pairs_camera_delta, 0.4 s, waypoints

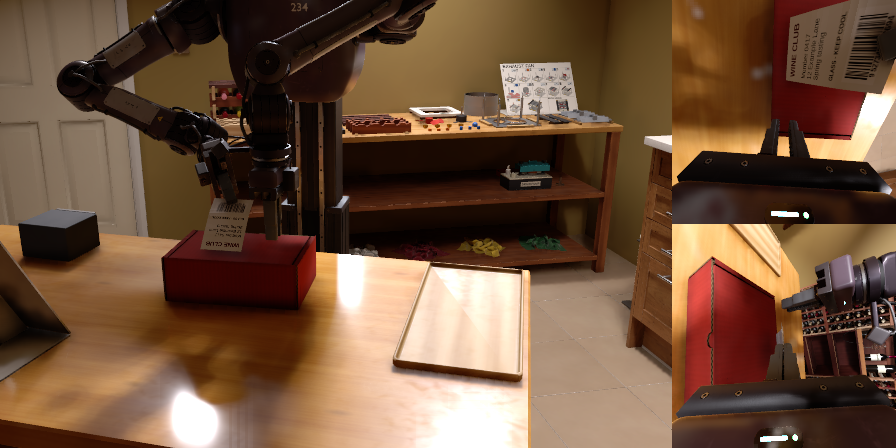R -196 -45 1327, 33 66 -67, -8 -69 -72, 0. L -109 12 1239, 1 95 32, 19 -31 93, 13. Base. Camera 1445, 0 -95 -31

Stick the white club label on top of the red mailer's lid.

R: position x=+0 y=+8 z=+4 grip=+1 | L: position x=+0 y=+0 z=+0 | base forward=+0 left=+0 turn_left=+0.0
